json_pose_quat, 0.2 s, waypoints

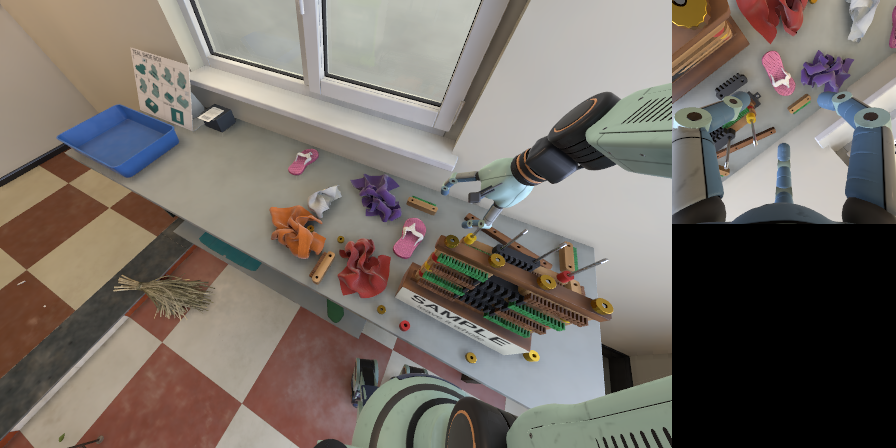R 419 -32 345, 25 21 -95, 96 9 27, 85, tips 0 -51 147, 44 25 147, -44 25 147. Base. Camera 42 220 774, 54 8 -84, 14 -99 0
{"arm": {"position": [0.419, -0.032, 0.345], "rotation": [0.024, 0.654, 0.738, 0.164], "gripper": 0.085, "thumb": [0.000, -0.051, 0.147], "index": [0.044, 0.025, 0.147], "middle": [-0.044, 0.025, 0.147]}, "base": [0.000, 0.000, 0.000]}

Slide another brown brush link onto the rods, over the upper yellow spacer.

{"arm": {"position": [0.428, 0.025, 0.344], "rotation": [0.010, 0.709, 0.691, 0.144], "gripper": 0.086}}
